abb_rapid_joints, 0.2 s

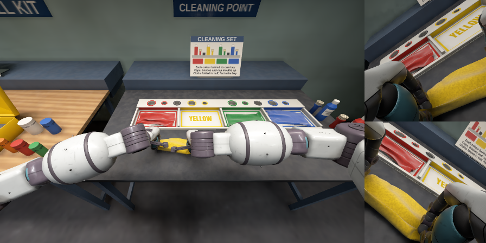R joints 90 42 -95 129 26 -86 92, 568 -48 49, 1 0 -100, 100 -1 1, 0, tips 21 55 150, 31 66 153, 6 68 152. L joints 66 51 -65 130 24 -84 70, 584 137 55, 0 0 -100, -100 0 0, 0, tips 22 -50 151, 30 -70 154, 6 -69 153. Torso joints 472. Base. Head 0 46. Camera 201 0 634, 70 0 -72, 0 -100 0
T_ROB_R: MoveAbsJ [90.2,42.2,-94.6,129.0,25.9,-85.9,92.0], vmax, fine, tool0;
T_ROB_R: g_MoveTo 0.0;
T_ROB_R: Set_thumb [21.0,55.1,149.6];
T_ROB_R: Set_index [30.6,66.2,153.2];
T_ROB_R: Set_middle [5.7,67.9,152.4];
T_ROB_L: MoveAbsJ [65.5,50.9,-64.6,130.1,23.7,-84.3,70.2], vmax, fine, tool0;
T_ROB_L: g_MoveTo 0.0;
T_ROB_L: Set_thumb [22.2,-50.5,151.2];
T_ROB_L: Set_index [29.7,-69.8,153.5];
T_ROB_L: Set_middle [6.1,-69.4,153.0];
Set_torso [471.7];
Set_base [0.0,0.0,0.0];
Set_head [0.0,45.8];

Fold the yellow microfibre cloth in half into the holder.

T_ROB_R: MoveAbsJ [91.0,42.7,-93.5,129.6,27.5,-86.4,91.3], vmax, fine, tool0;
T_ROB_R: Set_thumb [23.4,64.8,145.7];
T_ROB_R: Set_index [29.2,57.2,149.7];
T_ROB_R: Set_middle [6.2,65.8,151.8];
T_ROB_L: MoveAbsJ [66.4,50.4,-63.9,130.7,24.9,-85.8,70.0], vmax, fine, tool0;
T_ROB_L: Set_thumb [23.8,-63.8,146.0];
T_ROB_L: Set_index [29.3,-58.8,149.4];
T_ROB_L: Set_middle [6.4,-64.7,151.0];
Set_base [0.0,0.1,0.0];
Set_head [0.1,45.8];
